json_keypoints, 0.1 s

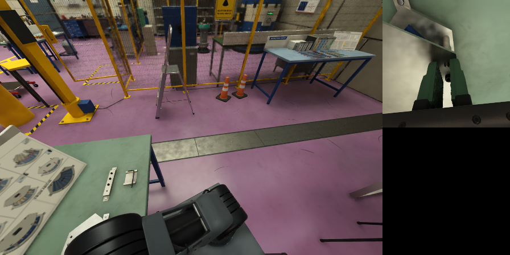R 36 545 101, 0 1 -100, 25 97 1, 13. Base. Camera 12 132 674, 63 -32 -71, -45 -89 0
{"arm": {"points": [35.8, 544.2, 221.0, 31.8, 529.2, 100.8, 40.3, 561.5, 101.2]}, "base": [0.0, 0.0, 0.000]}

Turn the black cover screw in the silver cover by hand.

{"arm": {"points": [52.7, 537.2, 220.9, 48.8, 522.0, 100.8, 57.2, 553.4, 100.9]}}
